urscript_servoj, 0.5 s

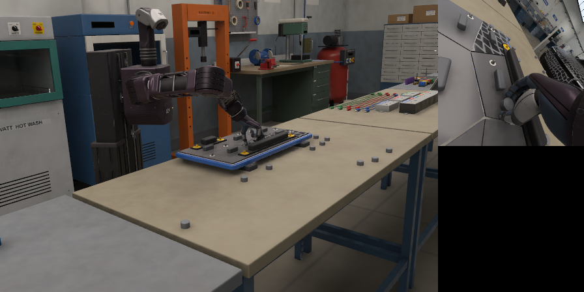R joints 101 29 -115 124 46 -64 91, 450 0 56, 0 0 -100, 94 34 0, 29, tips 13 18 105, 20 59 106, 6 59 106, -8 34 53, -18 34 48. Torso joints 629. Base. Camera 611 -1561 468, -18 95 -26, 98 18 -3
servoj([1.7556, 0.5002, -2.0008, 2.1687, 0.8111, -1.1164, 1.5928])
rq_move(163)
set_thumb([0.013, 0.018, 0.105])
set_index([0.020, 0.059, 0.106])
set_middle([0.006, 0.059, 0.106])
set_ring([-0.008, 0.034, 0.053])
set_little([-0.018, 0.034, 0.048])
set_torso([0.629])
set_base([0.000, 0.000, 0.0000])

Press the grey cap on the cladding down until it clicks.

servoj([1.8234, 0.5008, -1.9964, 2.1825, 0.8805, -1.1087, 1.5837])
rq_move(200)
set_thumb([0.012, 0.024, 0.105])
set_index([0.020, 0.053, 0.106])
set_middle([0.006, 0.055, 0.106])
set_ring([-0.008, 0.033, 0.056])
set_little([-0.018, 0.033, 0.050])
set_torso([0.628])
